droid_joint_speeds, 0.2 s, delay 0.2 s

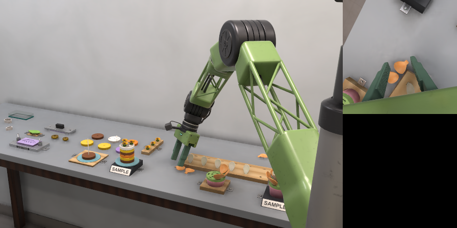R joints -6 50 84 25 52 -115, 956 173 31, -8 32 -94, 97 24 0, 52. Torso joints 571. Base. Camera -390 433 695, 93 -16 -32, -17 -99 2

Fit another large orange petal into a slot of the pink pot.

[0.00, 0.02, 0.00, 0.00, -0.01, -0.03, 0.50, -0.001, 0.000, 0.000, 0.00]
